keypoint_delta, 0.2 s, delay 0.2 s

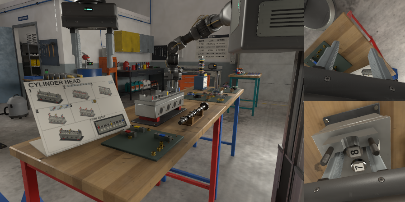R 140 212 1343, 0 100 0, 85 0 -53, 44. L -130 9 454, 0 100 0, -100 0 -8, 58. Base. Camera 343, 0 21 98, 100 0 0

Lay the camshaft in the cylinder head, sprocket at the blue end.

R497478493499500500500500502 L506488510495499505495501503 B500500500
